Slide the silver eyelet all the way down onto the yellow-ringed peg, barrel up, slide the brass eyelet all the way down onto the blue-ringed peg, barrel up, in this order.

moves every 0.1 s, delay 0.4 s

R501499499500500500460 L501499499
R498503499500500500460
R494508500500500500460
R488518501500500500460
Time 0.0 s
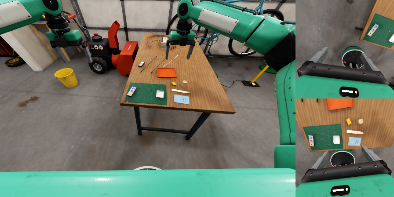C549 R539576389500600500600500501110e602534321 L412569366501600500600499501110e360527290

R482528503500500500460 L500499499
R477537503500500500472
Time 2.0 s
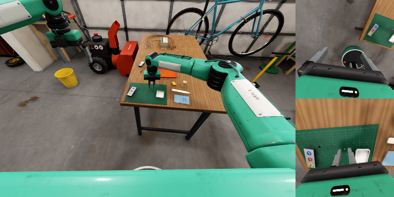C549 R504636395500600500600500501020e572564333 L412570366501600500600499501110e360527290

hold
hold
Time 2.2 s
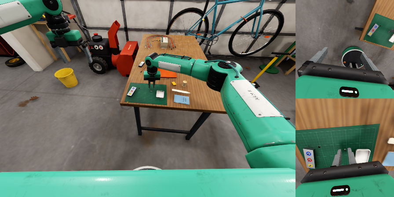C549 R505637395500600500600500501020e572565332 L412570366501600500600499501110e360527290

hold
hold
R501498498
R502498498
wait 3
R500506497
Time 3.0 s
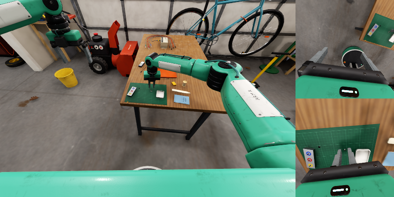C549 R505636395500600500600500501020e573565332 L412570366501600500600499501110e360527290

R500512496
R501516496
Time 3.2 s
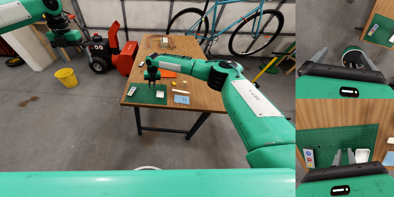C549 R505636395500600500600500501020e573565332 L412570366501600500600499501110e360527290

R501514498
R501510498
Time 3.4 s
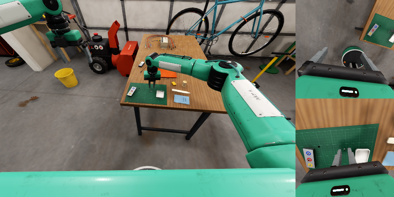C549 R505636395500600500600500501020e573565332 L412570366501600500600499501110e360527290

R501505499
R501501499
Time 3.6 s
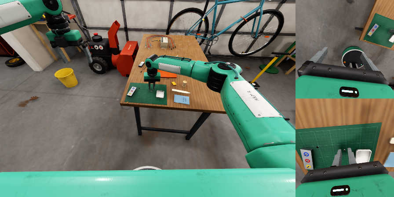C549 R505640394500600500600500501020e573566332 L412570366501600500600499501110e360527290

hold
R500499499500500500480
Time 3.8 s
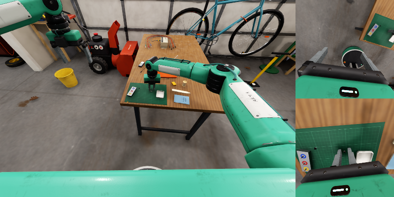C549 R505643394500600500600500501020e573568332 L412570366501600500600499501110e360527290

hold
hold
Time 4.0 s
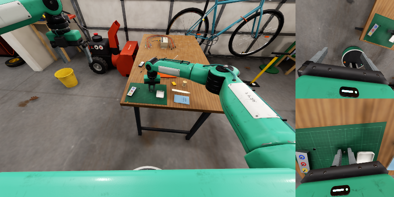C549 R505644394500600500600500501020e573569332 L412570366501600500600499501110e360527290

hold
hold
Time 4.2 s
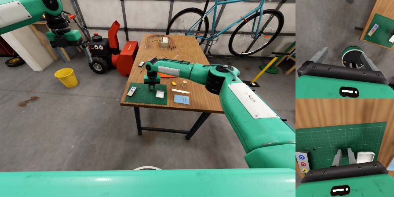C549 R505644394500600500600500501019e573569332 L412570366501600500600499501110e360527290

hold
R501492499e499494500
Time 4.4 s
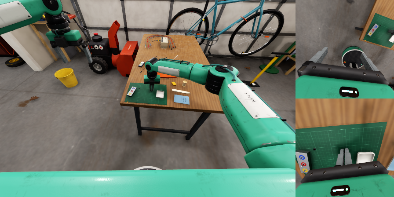C549 R505644394500600500600500501003e572569332 L412570366501600500600499501110e360527290

R500484498
R492475497
R480473493
R464481489
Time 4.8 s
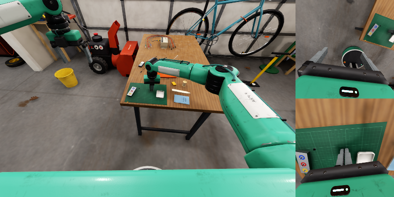C549 R505644394500600500600500501003e572569332 L412570366501600500600499501110e360527290

R453493486e462497502
R448499485
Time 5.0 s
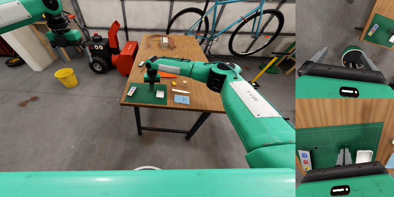C549 R504640394500600500600500501003e573566332 L412569366501600500600499501110e360527290

R448499486
R451500485
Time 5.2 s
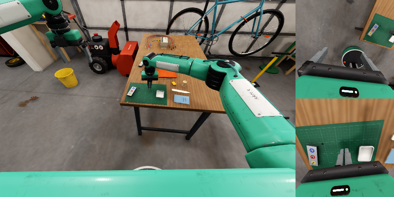C549 R499634392500600500600500501003e571564333 L412569366501600500600499501110e360527290

R456499487
R468502490
